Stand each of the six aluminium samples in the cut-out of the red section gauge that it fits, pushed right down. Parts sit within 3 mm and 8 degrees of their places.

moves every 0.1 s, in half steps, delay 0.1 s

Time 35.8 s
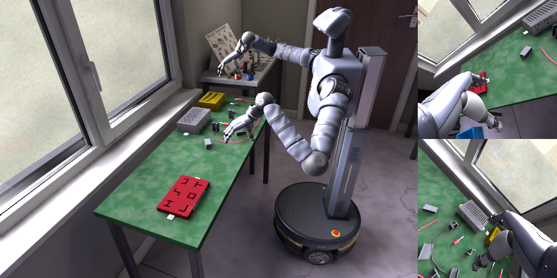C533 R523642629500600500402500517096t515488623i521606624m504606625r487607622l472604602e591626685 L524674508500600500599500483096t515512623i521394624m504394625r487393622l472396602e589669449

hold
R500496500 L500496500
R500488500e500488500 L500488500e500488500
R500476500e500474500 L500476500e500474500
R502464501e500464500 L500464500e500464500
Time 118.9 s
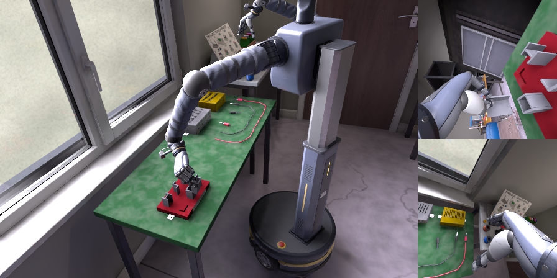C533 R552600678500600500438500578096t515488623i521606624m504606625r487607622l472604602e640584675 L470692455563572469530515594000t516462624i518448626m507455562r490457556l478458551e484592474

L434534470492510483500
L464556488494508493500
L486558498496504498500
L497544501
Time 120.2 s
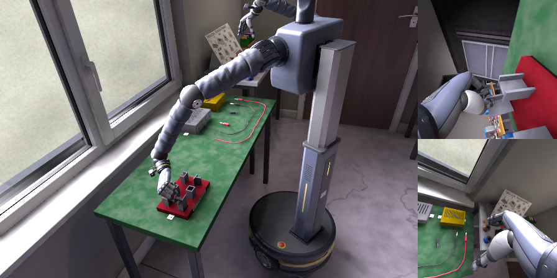C533 R552600678500600500438500578096t515488623i521606624m504606625r487607622l472604602e640584675 L455704447569560460541513590000t517462624i518448626m507455562r490457556l478458551e478611492

L499502502
L500502500503502499500
L502502501
hold
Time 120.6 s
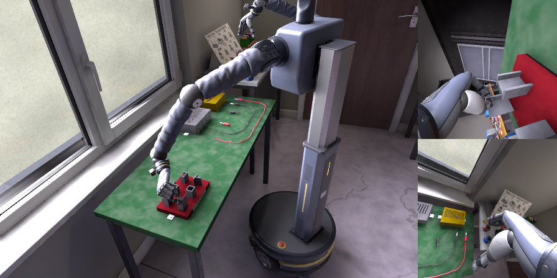C533 R552600678500600500438500578096t515488623i521606624m504606625r487607622l472604602e640584675 L455704447571559461544507590000t517462624i518448626m507455562r490457556l478458551e478610491

L500500500
hold
hold
L500502500
L500502500498502499500
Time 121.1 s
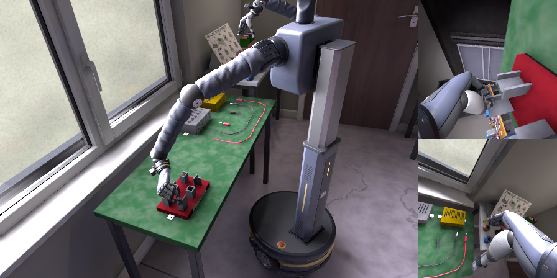C533 R552600678500600500438500578096t515488623i521606624m504606625r487607622l472604602e640584675 L455704447570559461544507590000t517462624i518448626m507455562r490457556l478458551e478610491

L500506500
L500508500
L500510500
L500510500
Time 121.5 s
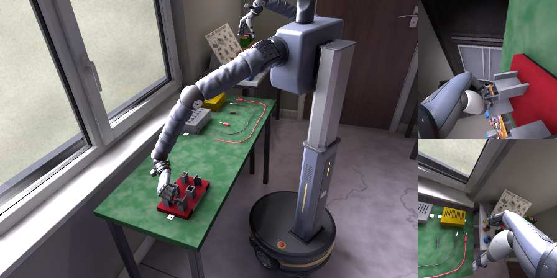C533 R552600678500600500438500578096t515488623i521606624m504606625r487607622l472604602e640584675 L455706447570559460545507589000t517462624i518448626m507455562r490457556l478458551e478612492

L500508500
hold
hold
L503506499t502486495i501514494m500500501
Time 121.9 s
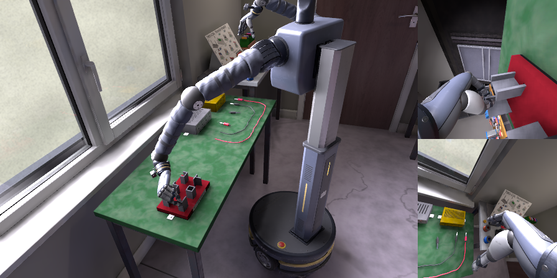C533 R552600678500600500438500578096t515488623i521606624m504606625r487607622l472604602e640584675 L455707447570559460545507589000t517462624i518448626m507455562r490457556l478458551e478613493

L503512499500498500500t503480492i502520491
L503516499t504479491i503521490
L502516501i504521491
L502516501
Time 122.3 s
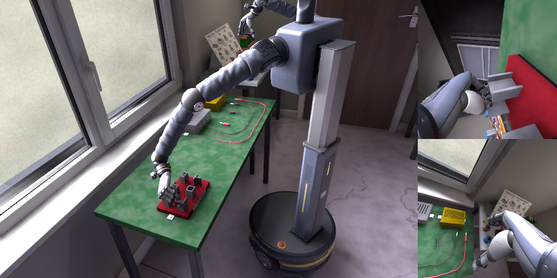C533 R552600678500600500438500578096t515488623i521606624m504606625r487607622l472604602e640584675 L455709447571559460544508589000t516461624i518448626m507455563r490457556l478458551e479616494

L501516498
L503512499
L504510502503500499500
hold
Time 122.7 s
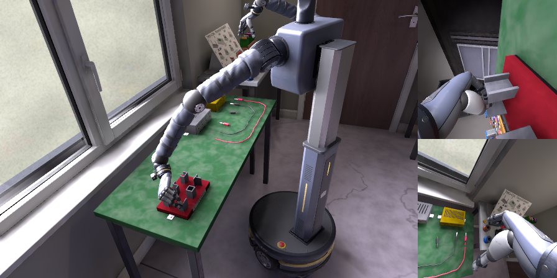C533 R552600679500600500438500578096t515488623i521606624m504606625r487607622l472604602e640584675 L455710447571558460544508589000t515460623i516447626m507455563r490457556l478458551e480618495

hold
L503506499t504486495i503517493
L502504501t502495498i501506498
L502502501t500501500i500499500
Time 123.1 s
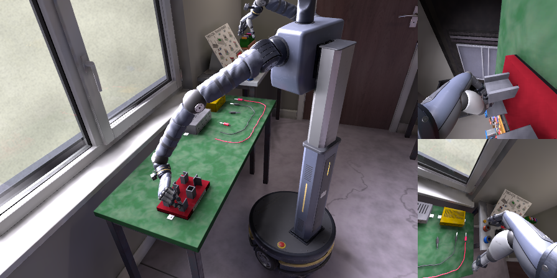C533 R552600678500600500438500578096t515488623i521606624m504606625r487607622l472604602e640584675 L455710447571559461544507590000t515460624i516447626m507454563r490457556l478458551e479618495

L501500503t500502500i500498500
L499492502t500503500i500497500
L499482502t500504500i499496500
L499468502t500507500i499492499m500501504r500501502l501502502
